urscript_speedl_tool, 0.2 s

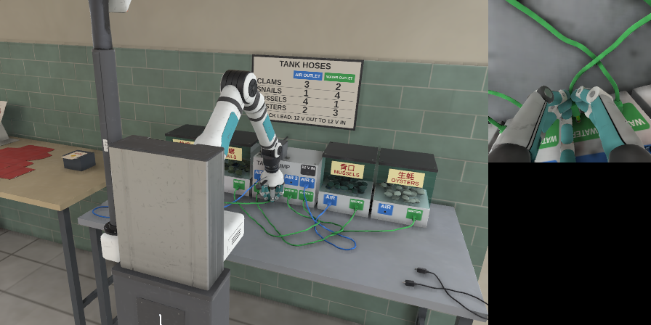R 141 713 1530, 8 97 21, 2 -21 98, 12, tips 0 -12 146, 13 -1 145, 13 12 146, -12 7 145, -3 -2 141. Base. Camera 751, 1 34 94, 100 -2 0

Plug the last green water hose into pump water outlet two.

speedl(in_tool([-0.008, 0.022, -0.001, -0.04, -0.03, 0.00]), a=5)
rq_move(255)
set_thumb([0.000, 0.000, 0.000])
set_index([0.000, 0.000, 0.000])
set_middle([0.000, 0.000, 0.000])
set_ring([0.000, 0.000, 0.000])
set_little([0.000, 0.000, 0.000])
set_base([0.000, 0.000, 0.00])
